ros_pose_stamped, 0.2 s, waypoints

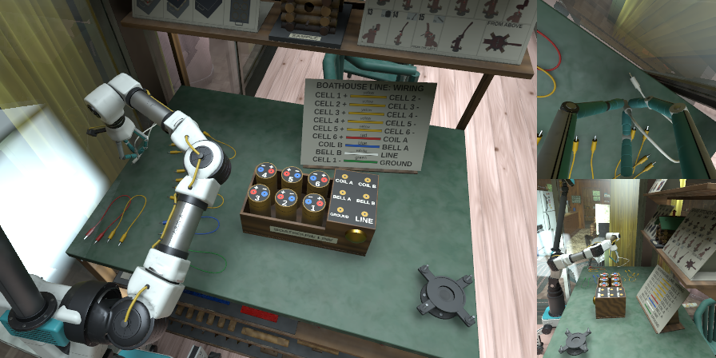R 656 84 88, 24 12 -96, 97 -5 24, 8, tips 0 -11 199, 9 5 199, -9 6 199. Base. Camera -80 -557 992, 60 14 -78, 19 -98 -3
pose: {position: {x: 0.6559, y: 0.0842, z: 0.0880}, orientation: {x: 0.714, y: 0.687, z: 0.130, w: 0.041}}
gripper: {position: 0.0084}
thumb: {thumb_x: 0.0000, thumb_y: -0.0110, thumb_z: 0.1987}
index: {index_x: 0.0087, index_y: 0.0048, index_z: 0.1990}
middle: {middle_x: -0.0093, middle_y: 0.0056, middle_z: 0.1993}
base: {forward: 0.0000, left: 0.0000, turn_left: 0.000}

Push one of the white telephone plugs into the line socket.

pose: {position: {x: 0.6556, y: 0.0844, z: 0.0982}, orientation: {x: 0.714, y: 0.687, z: 0.130, w: 0.041}}
gripper: {position: 0.0000}
thumb: {thumb_x: 0.0000, thumb_y: -0.0097, thumb_z: 0.1982}
index: {index_x: -0.0019, index_y: 0.0029, index_z: 0.1951}
middle: {middle_x: 0.0026, middle_y: 0.0033, middle_z: 0.1953}
base: {forward: -0.0001, left: 0.0001, turn_left: 0.000}
